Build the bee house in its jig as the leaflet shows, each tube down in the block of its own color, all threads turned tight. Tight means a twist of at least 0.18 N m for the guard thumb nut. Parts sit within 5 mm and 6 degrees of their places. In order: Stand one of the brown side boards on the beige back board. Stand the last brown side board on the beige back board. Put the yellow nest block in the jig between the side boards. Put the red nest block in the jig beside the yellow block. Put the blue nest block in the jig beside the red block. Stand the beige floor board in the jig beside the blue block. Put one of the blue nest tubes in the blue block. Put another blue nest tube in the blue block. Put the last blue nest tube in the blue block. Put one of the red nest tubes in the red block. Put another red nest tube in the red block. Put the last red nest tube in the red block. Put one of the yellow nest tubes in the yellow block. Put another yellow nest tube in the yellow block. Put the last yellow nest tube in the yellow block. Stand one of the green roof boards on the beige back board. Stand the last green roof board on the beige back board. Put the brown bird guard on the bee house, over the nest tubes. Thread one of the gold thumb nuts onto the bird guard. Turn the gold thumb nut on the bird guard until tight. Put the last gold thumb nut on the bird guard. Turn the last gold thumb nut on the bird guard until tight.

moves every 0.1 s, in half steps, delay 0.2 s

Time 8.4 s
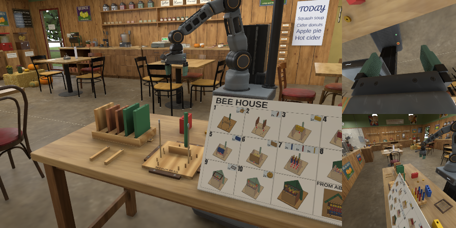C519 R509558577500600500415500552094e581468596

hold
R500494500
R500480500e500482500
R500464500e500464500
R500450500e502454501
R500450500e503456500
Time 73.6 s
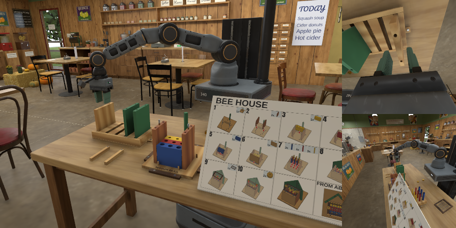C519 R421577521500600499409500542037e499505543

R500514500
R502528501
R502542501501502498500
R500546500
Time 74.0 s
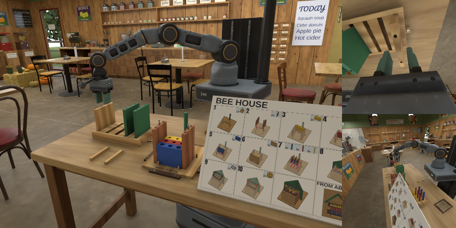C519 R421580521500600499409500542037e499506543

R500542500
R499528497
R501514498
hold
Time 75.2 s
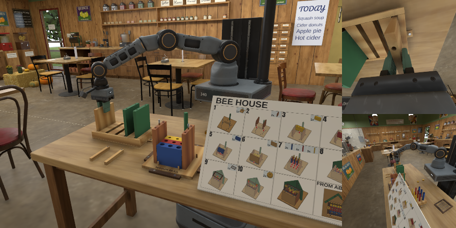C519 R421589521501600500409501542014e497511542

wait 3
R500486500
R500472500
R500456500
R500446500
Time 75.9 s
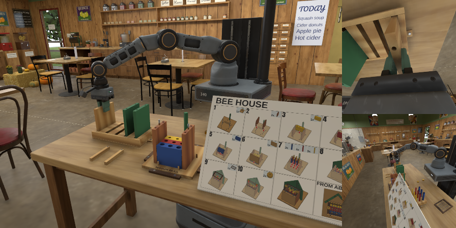C519 R421586521501600500409501542014e498510543

R500434500
R501422498
R504406493500502500500
R508394486500506500500
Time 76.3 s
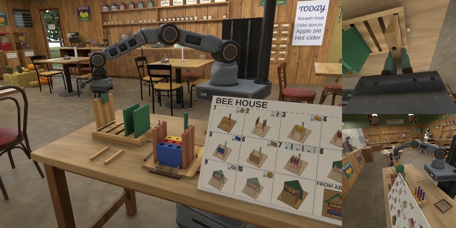C519 R421573521501600500409501542014e500503543

R516392472500512500500
R524402456500518500500
R537420438501526498500
R544440424501534498500
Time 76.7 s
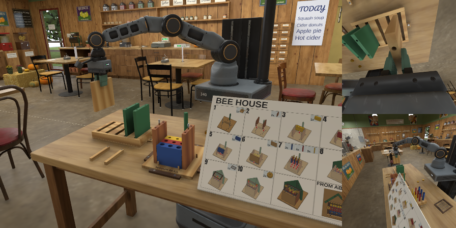C519 R424552515500600500413500550014e504494541

R549462415500538500500
R551480412500538500500
R552490410500538500500
R552494410500538500500
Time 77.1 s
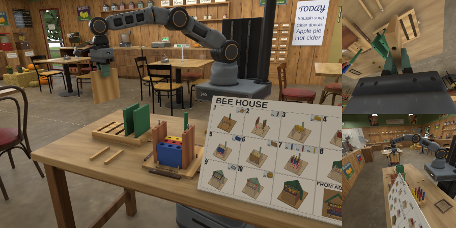C519 R434543499500600500429500570014e510488534

R553494413500540500500
R555494414498540499500
R557494417498538499500
R562494418500538500500
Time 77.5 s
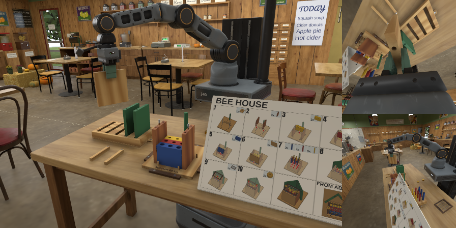C519 R445542480501600500451500587014e515487526

R566494422500538500500
R568496423500540500500
R570496427500540500500
R572496428500540500500
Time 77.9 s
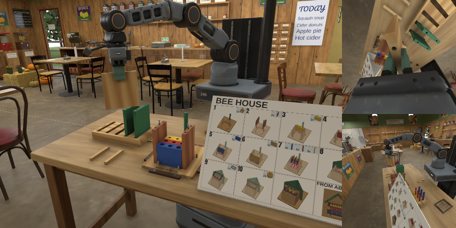C519 R457541465501600500474500596014e520487521

R576494430500540500500
R579496432500538500500
R578500434500538500500
R578508434498540499500
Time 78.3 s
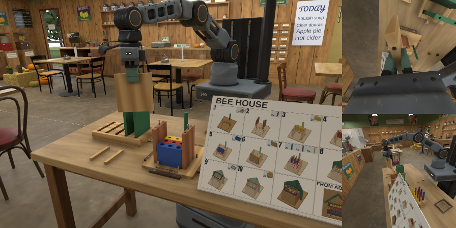C519 R474540449500600500505500600014e528486513

R575528434498538499500
R568552439500534500500
R555576450500528500500
R540592465500520500500
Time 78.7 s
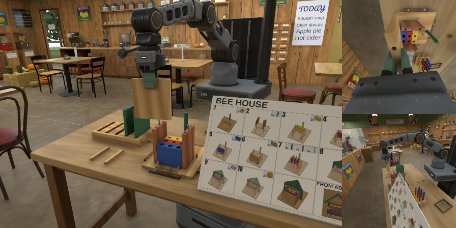C519 R489546435500600500532500595014e535489506

R524600481498512499500
R512600491498506499500
R506584501
R505566507
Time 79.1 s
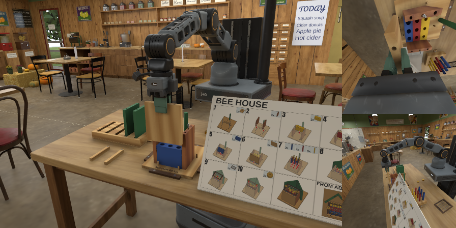C519 R495566430501600500542500591014e536496501

R506548515500500500500
R506538517
R506526515
R504518509
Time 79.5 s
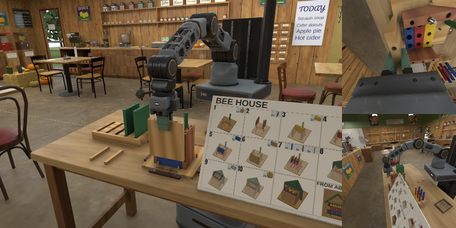C519 R497577432501600500542500591014e535497501

R503512504
R501508503
hold
R500500500
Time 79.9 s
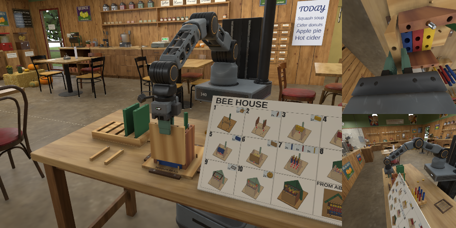C519 R497581433501600500542500591014e535497501

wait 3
R499500502
R499504502
R499508502
R502510501
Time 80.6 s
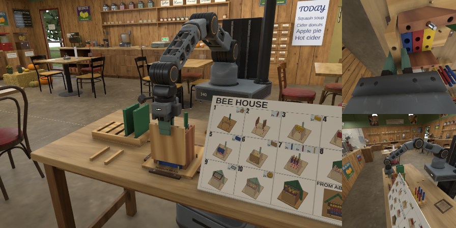C519 R497581433501600500542500591014e535497501

R502510501
R500510500
R500512500499500502500
R500512500
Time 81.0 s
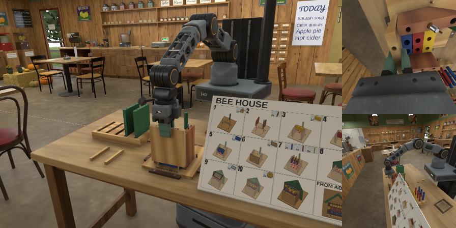C519 R497583434501600500542500591014e535499500

R500510500
R500510500
R500510500
R500510500
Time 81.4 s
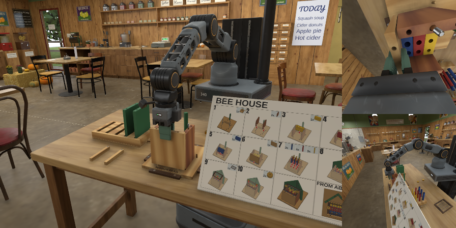C519 R497586434500600499542501591014e535500500

R500506500500500500510
R500502500500500500508
R500500500
hold
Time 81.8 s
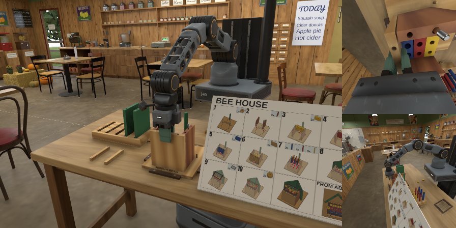C519 R497587434500600499542501591018e535500500

hold
hold
hold
hold
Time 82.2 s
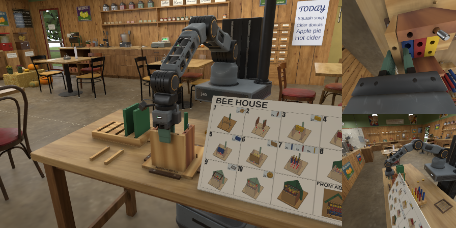C519 R497587434500600499542501591022e535500500

R500486500
R500472500
R500456500
R502448501500500500504
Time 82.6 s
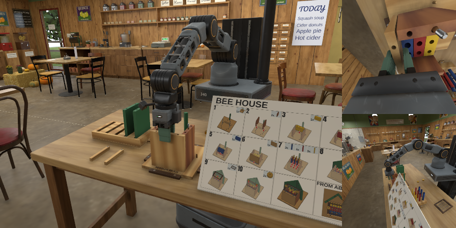C519 R497585434500600499542501591022e535499500

R507434504500496500500
R515424510500490500500
R532426525500480500500
R549438536500470500500
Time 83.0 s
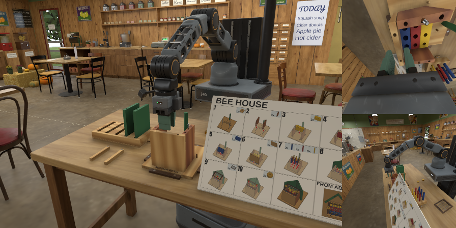C519 R498574434500600499540501592026e536494502

R559460542500464500500
R563478544502462501500
R564492545503460499500
R563498544501460498500
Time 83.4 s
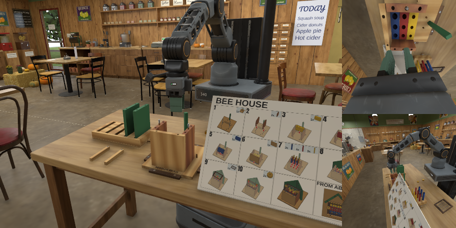C519 R510562443500600499516501599026e545476511

R561502543501460498500
R565502540500462500500
R566502537500462500500
R567504535500462500500
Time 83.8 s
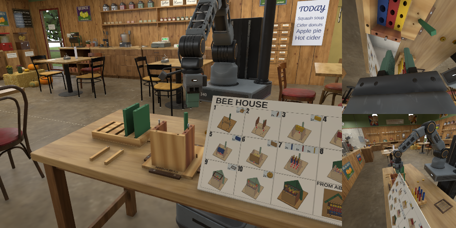C519 R523563452500600499487501599026e551468517

R568504531502460501500
R567504528502460501500
R569502524501462498500
R571504524501462498500
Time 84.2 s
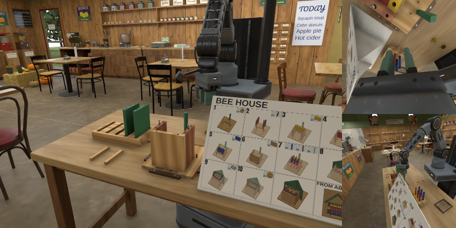C519 R538563458499600499459500591026e558463522

R573504520500462500500
R574504516500462500500
R575504514501460498500
R575508514501460498500
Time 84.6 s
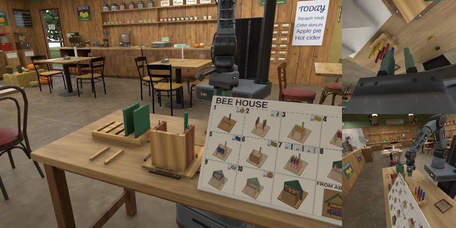C519 R551564462500600499439500579026e563460525

R575516514500462500500
R573526513500462500500
R565540511500466500500
R555550508501472498500
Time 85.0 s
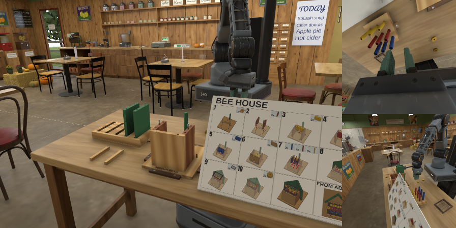C519 R568568465500600500417500556026e570459526

R538552505501482498500
R519548503500490500500
R508536502
R502524501
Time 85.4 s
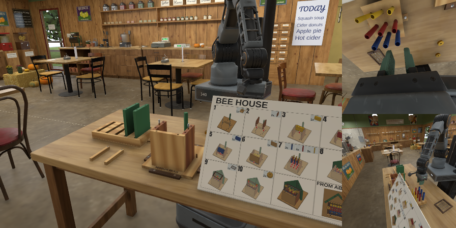C519 R577578466500600500410500543026e574463519

R500512500
R498506499
hold
R500502500
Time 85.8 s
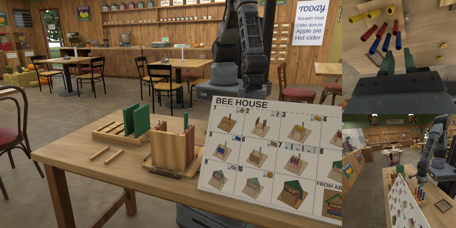C519 R577582466500600500409500543026e574465517

hold
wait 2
R500508500
R500516500
R500526500500498500500
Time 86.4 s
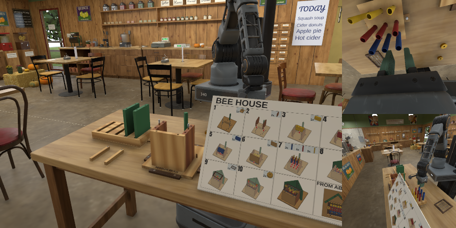C519 R577582466500600500410500543026e574465517

R498532499
R500528500
R500518500
hold
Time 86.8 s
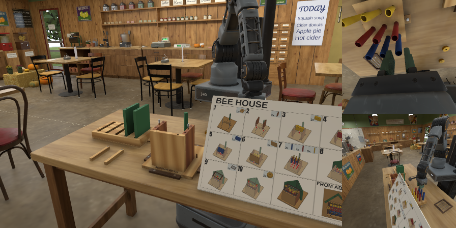C519 R577588466500600500409500542026e574467514

hold
R500500500500500500487
hold
hold
hold
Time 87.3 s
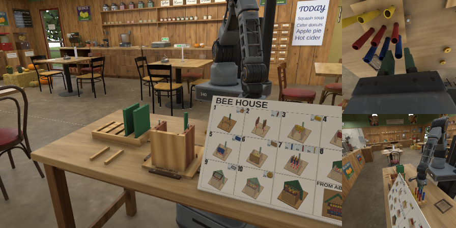C519 R577589466500600500409500542026e574469512

hold
hold
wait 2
R500486500
R500472500
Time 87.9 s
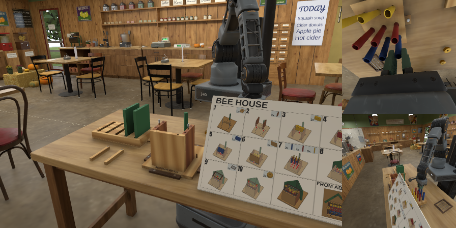C519 R577589466500600500409500542015e574469512

R500458500
R497450501
R491438500
R480432498
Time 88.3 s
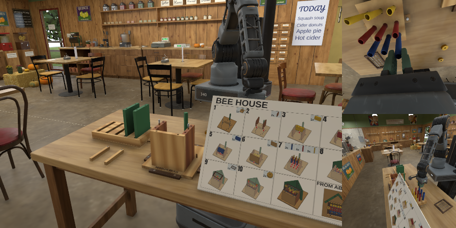C519 R577583466500600500409500542015e574466515

R455432495
R426436493
R404444492
R396454490
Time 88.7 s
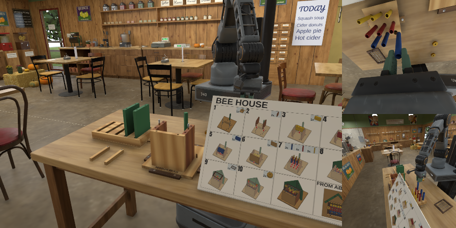C519 R568567466500600500409500542015e570459526

R395462487500500500500
R393466482
R394466478
R396466470
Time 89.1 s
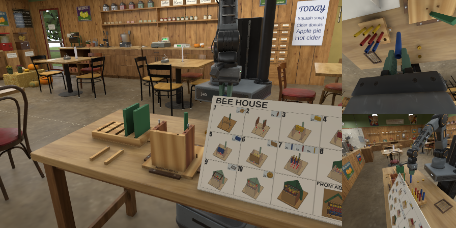C519 R546558463501600499409501542015e562458529

R400466463
R401466456
R403468448
R408474444
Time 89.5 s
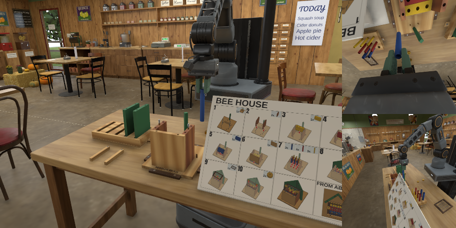C519 R528552457501600500409501542015e557461526

R412496444
R419522448
R438552459
R458572472
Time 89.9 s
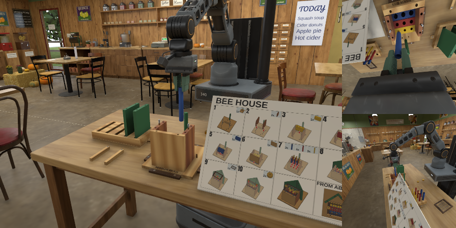C519 R507549445501600500409501542015e545472515

R480572487
R492556493
R499538497
R500524500
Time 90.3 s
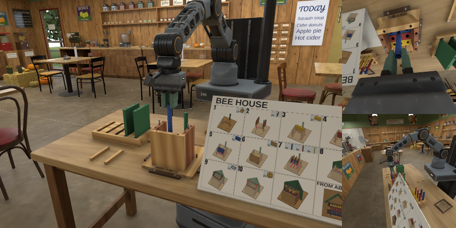C519 R501563441500600500409500542015e540482509

R502516501
hold
R500504500
hold
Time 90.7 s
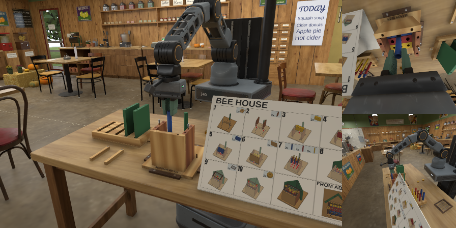C519 R501567441500600500409500542015e539483508

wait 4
R500504500
R500508500
R500510500
R500510500
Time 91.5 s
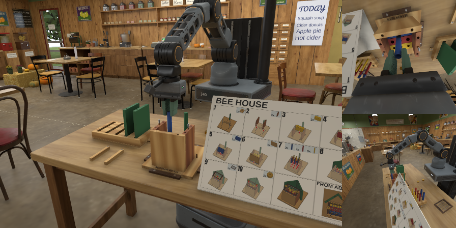C519 R501567441500600500409500542015e539483507

R502508501
R500506500
hold
R500502500
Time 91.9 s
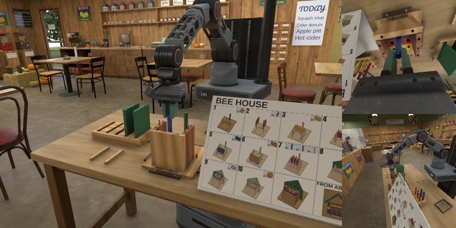C519 R501569441500600500409500542015e539484507

hold
hold
hold
R500512500
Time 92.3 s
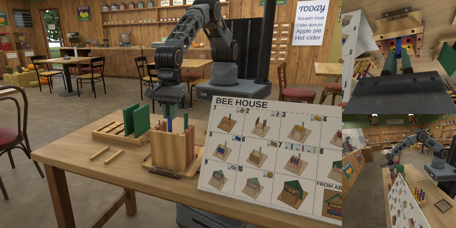C519 R501569441500600500409500542015e539484507

R500528500
R500548500
R500560500
R500560500
R498552499
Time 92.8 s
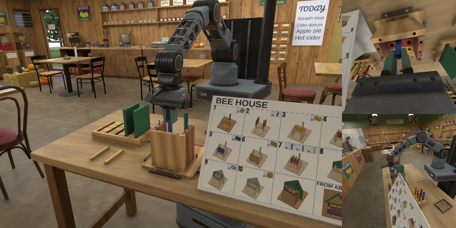C519 R501575441500600500409500542015e538486506

R500536500
R500524500500500500505
R500510500
hold
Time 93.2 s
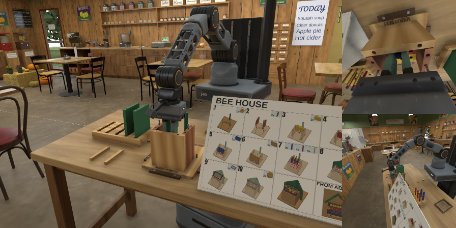C519 R501586441500600500409500542015e536493503

hold
hold
hold
hold
